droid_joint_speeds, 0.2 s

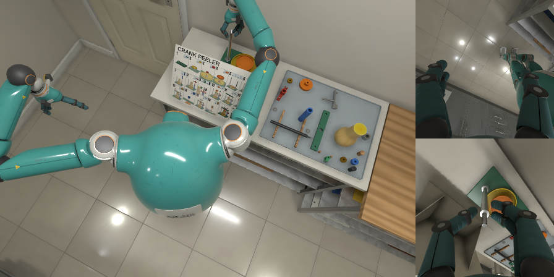R joints 99 55 -66 55 93 -103 95, 593 -300 226, 0 1 -100, 31 -95 -1, 24, tips 0 -22 146, 12 19 147, -12 19 147. L joints 106 127 -71 127 -60 104 -63, 232 430 278, 0 0 -100, 0 -100 0, 126, tips 0 75 145, 12 -74 147, -12 -74 147. Torso joints 477. Base. Camera -216 -111 1131, 30 -3 -95, -9 -100 0

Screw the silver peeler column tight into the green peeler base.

[-0.02, -0.04, 0.09, -0.02, -0.11, -0.06, -2.08, 0.81, 0.000, 0.000, 0.000, 0.000, 0.000, 0.000, 0.000, 0.000, 0.000, 0.00, -0.01, 0.00, -0.01, 0.00, 0.00, 0.00, 0.00, 0.000, 0.000, 0.000, 0.000, 0.000, 0.000, 0.000, 0.000, 0.000, -0.001, 0.000, 0.000, 0.00]
